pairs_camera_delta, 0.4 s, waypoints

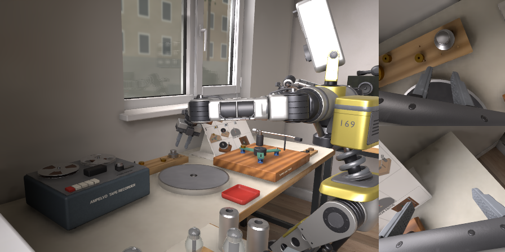R 501 -95 1696, -25 72 65, 90 -7 42, 110. L -36 89 1337, -34 86 39, 93 24 28, 35. Base. Camera 1172, 1 -98 -19

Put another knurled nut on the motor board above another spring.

R: position x=+0 y=+0 z=+0 rotation rx=+0.0 ry=+0.1 rz=-0.3 | L: position x=-62 y=+6 z=-4 rotation rx=+14.5 ry=-28.2 rz=-9.6 | base forward=+0 left=+0 turn_left=+0.0
